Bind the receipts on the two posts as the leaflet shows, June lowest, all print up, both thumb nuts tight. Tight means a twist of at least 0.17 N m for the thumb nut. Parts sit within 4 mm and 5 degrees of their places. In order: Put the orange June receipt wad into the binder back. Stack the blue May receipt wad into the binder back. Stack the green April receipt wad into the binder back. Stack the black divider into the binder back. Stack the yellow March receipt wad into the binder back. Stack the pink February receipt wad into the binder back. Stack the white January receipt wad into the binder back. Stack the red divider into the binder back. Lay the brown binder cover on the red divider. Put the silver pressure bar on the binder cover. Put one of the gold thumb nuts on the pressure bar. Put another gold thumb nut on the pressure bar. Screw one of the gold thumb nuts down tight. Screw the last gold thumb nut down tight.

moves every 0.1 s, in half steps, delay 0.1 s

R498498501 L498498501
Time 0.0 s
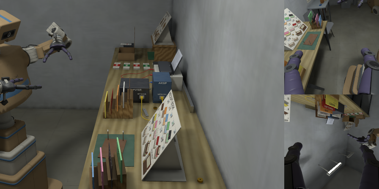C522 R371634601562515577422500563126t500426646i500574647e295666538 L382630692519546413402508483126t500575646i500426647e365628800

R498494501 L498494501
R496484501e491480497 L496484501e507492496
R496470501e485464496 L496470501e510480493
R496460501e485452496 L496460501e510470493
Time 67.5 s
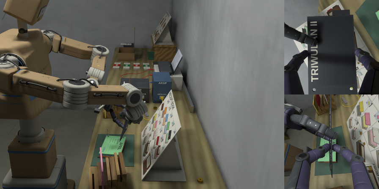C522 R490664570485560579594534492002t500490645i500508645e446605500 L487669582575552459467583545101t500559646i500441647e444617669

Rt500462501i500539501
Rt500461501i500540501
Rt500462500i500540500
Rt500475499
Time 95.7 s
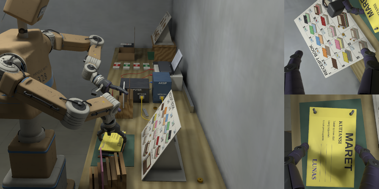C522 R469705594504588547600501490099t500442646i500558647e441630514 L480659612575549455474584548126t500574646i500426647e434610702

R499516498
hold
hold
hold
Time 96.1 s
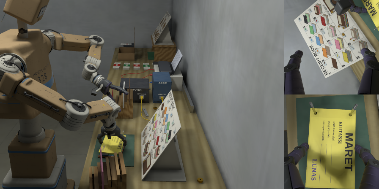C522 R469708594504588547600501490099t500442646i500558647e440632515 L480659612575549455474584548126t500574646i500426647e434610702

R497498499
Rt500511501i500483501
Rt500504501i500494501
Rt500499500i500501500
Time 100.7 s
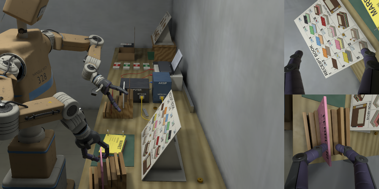C522 R465679515536588532592461504016t500483646i500516646e403609454 L480659611575549455474584548126t500574646i500426647e434610702

R498530501
R498524501
R498514501
hold
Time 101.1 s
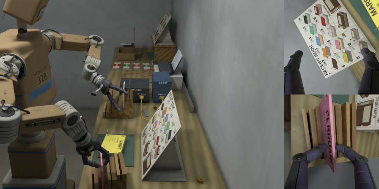C522 R465686514536588532592461504016t500483646i500516646e403611455 L480659611575549455474584548126t500574646i500426647e434610702

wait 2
Rt500505500i500495500 Lt500494500i500505500
hold
R498496504t500505500
Rt500505500i500495500 Lt500500501i500499499
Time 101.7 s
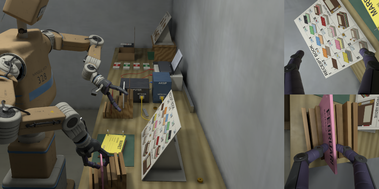C522 R465686514536588532592461504009t500487646i500513647e403611455 L480659611575549455474584548122t500569646i500431647e434610702

Rt500505500i500495500 Lt500492502i500512503
R498496501t500501500i500499500 Lt500499500i500502500
Rt500511494i500482491 Lt500490502i500516503
Rt500522487i500467479 Lt500503499i500496499
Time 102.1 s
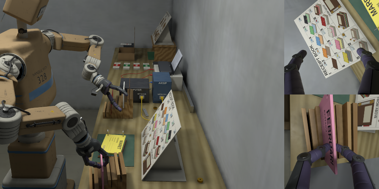C522 R465686515536588532592461504005t500490647i500511647e403611455 L480659611575549455474584548111t500564647i500437649e434610702

Rt500530480i500458468 Lt500503499i500495498
Lt500506498
Rt500528482i500459469 Li500496498
hold
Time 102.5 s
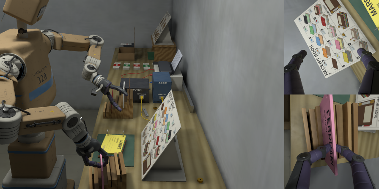C522 R465686515536588532592461504000t500493644i500509646e403611455 L480659611575549455474584548118t500567646i500433647e434610702

Rt500527483
hold
R498492501499498503500
R498488501498496511500
R501484502496494519500
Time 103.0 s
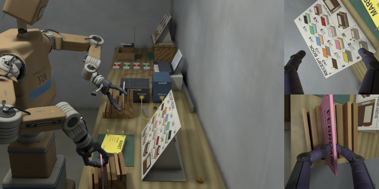C522 R465686515535588532592462505000t500493644i500509646e403611455 L480659611575549455474584548119t500568646i500433646e434610702

R504480502493492529500
R504476502493490536500e576486541
R502476503493490536500e579472545
R502462503494490533500e568460543
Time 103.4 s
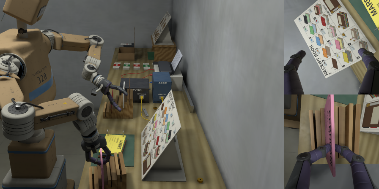C522 R466682515513595530598483512000t500492645i500508645e418608462 L480659611575549455474584548119t500568646i500433646e434610702

R502440506495492528500e562448542
R508432526503500522500t500528482i500461472e553444539
R518438558512510521500e550444546
R527446583520516523500e553452553
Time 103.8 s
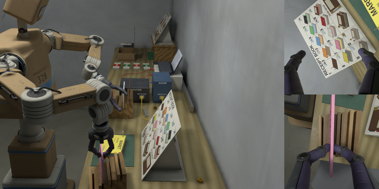C522 R466673517495595529599500516000t500492645i500507644e426600468 L480659611575549455474584548119t500568646i500433646e434610702

R532454594523518523500e551464562
R536462599525520522500e547470562 L499490491
R537470598523520520500e544482565 L498478472
R541482596524518518500e540504570 L497470446
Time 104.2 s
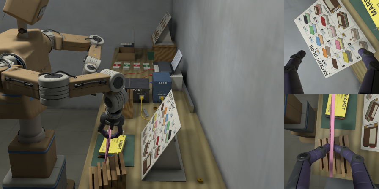C522 R473663536485588545599515504000t500492645i500507644e436591479 L480659611575549455474584548119t500568646i500433646e434609701

R543492596523518516500e543524577 L498474419e553480399
R545502598522516514500 L500500408e546498389
R542512595522514511500 L501540412e529516403
R538514588518512509500 L498560429e517520421
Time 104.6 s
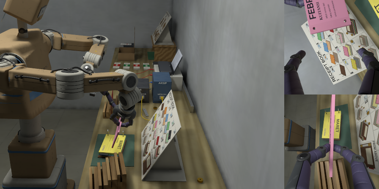C522 R483661556480577560596528495000t500492645i500507644e445594495 L480655596575548455474584548119t500568646i500433646e443606684

R529512567514510507500 L496554452e511510442
R515508540508508502500 L496532476
R505504518504504499500 L498514489
hold
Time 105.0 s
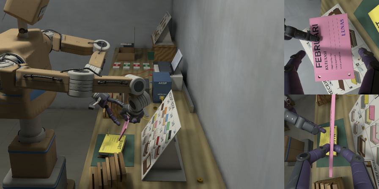C522 R490664571480569569594534492000t500492645i500507644e449599509 L480666584575549456474584548119t500568646i500433646e446610671

hold
hold
Rt500529481i500462473
hold
R492498498 L498496501
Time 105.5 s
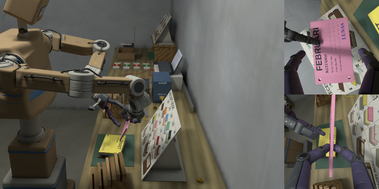C522 R491664571481569570594534492000t500492645i500507644e449599510 L481667584575549455474584548119t500568646i500433646e446609670

hold
L498498501
R494496502 L498498501
hold
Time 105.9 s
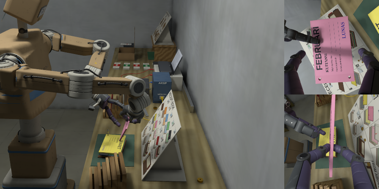C522 R490664571481569570594534492000t500492645i500507644e448599509 L481667584575549455474584548119t500568646i500433646e446609671

L500498500
L508502497497496502500
L517506493493492507500
L527510494
L529512497495496503500
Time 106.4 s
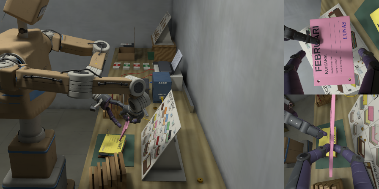C522 R490664571481569570594534492000t500492645i500507644e448599509 L483668583575550456471584545119t500568646i500433646e446611670

L519504499
hold
hold
hold
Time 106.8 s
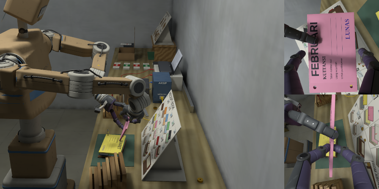C522 R490664571481569570594534492000t500492645i500507644e448599509 L487669583575550457468585543119t500568646i500433646e446612669

Lt500493500i500506500
Lt500487500i500512500
Lt500489500i500509500
Lt500498501i500505501
Lt500495502i500511503
